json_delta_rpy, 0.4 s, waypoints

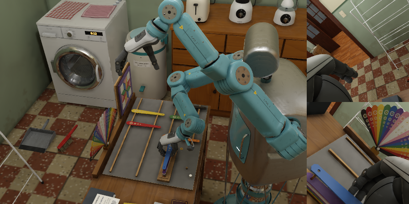R 427 -64 83, 3 -5 -100, 93 -35 4, 18, tips 16 30 124, 24 62 125, 7 63 125. L 534 51 636, 0 0 -100, -100 0 0, 96, tips 15 12 123, 21 -106 124, 4 -106 125. Base. Camera 574 944 1225, -7 -77 -63, -99 12 -4

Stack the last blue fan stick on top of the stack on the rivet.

{"right": {"position": {"x": 0.2, "y": 0.0, "z": -3.9}, "grip": 0.03, "thumb": {"thumb_x": -0.2, "thumb_y": 4.9, "thumb_z": -1.7}, "index": {"index_x": -0.3, "index_y": -2.3, "index_z": -0.6}, "middle": {"middle_x": -0.2, "middle_y": -2.5, "middle_z": -0.8}}, "base": {"forward": -0.1, "left": 0.0, "turn_left": 0.0}}
